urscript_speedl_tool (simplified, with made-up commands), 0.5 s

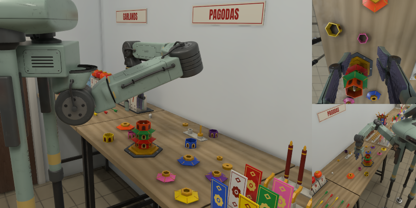R -94 353 1224, 0 100 -1, 82 0 57, 54. Base. Camera 507, 0 27 96, 100 -1 0

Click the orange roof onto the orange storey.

speedl(in_tool([0.201, 0.045, 0.101, 0.01, 0.00, -0.03]), a=5)
rq_move(140)
set_base([0.000, 0.000, 0.000])
